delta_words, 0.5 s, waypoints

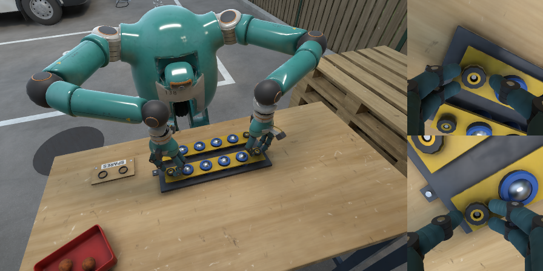R -144 581 442, -1 100 0, 97 1 -22, 28, tips 0 -22 145, 12 23 146, -12 22 146. L 157 581 516, 0 100 0, -79 0 -61, 32, tips 0 25 145, 12 -24 147, -12 -24 147. Base. Camera 1493, -4 70 71, 100 5 0

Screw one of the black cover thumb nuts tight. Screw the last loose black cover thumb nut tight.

R right 1 near 2 ccw 69 open 3t500498501i500501500m500501500 L right 2 near 1 ccw 69 close 1t500500500i500501500m500501500 B500500500
